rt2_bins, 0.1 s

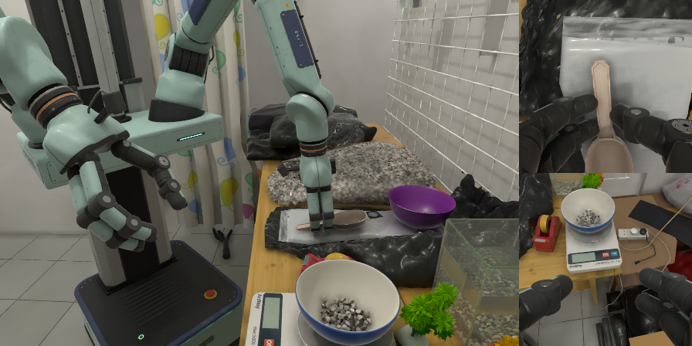R 631 -182 236, 54 34 -77, 53 -85 0, 70, tips 0 -47 177, 15 45 178, -15 45 178. L 599 222 35, 6 7 -100, -73 68 0, 10, tips 0 16 176, 15 -17 177, -15 -16 178. Camera 1035 -335 465, -70 60 -39, 66 75 -5

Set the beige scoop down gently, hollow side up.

0 128 128 128 128 128 128 137 128 128 128 128 128 128 128 128 128 128 128 128 128 128 128 255 128 135 132 128 122 131 128 123 131
